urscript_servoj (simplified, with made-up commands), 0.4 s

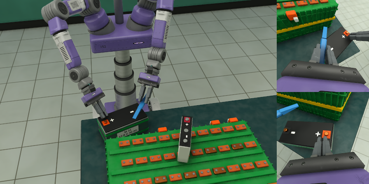R joints 21 59 12 90 98 8 26, 631 -151 956, 59 40 -70, 56 -83 0, 7. L joints -6 55 -6 99 141 17 6, 617 40 1007, 63 -40 -67, -54 -84 0, 21. Torso joints 359. Camera 1525 -102 1876, -74 10 -66, 15 99 -3
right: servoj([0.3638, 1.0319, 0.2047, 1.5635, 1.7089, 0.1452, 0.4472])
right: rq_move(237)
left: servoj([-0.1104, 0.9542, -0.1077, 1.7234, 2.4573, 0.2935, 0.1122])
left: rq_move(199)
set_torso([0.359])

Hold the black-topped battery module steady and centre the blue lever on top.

right: servoj([0.3630, 1.0386, 0.2027, 1.5594, 1.7067, 0.1405, 0.4484])
right: rq_move(232)
left: servoj([-0.3152, 1.1328, -0.1978, 1.5765, 2.5953, 0.2982, 0.1593])
left: rq_move(255)
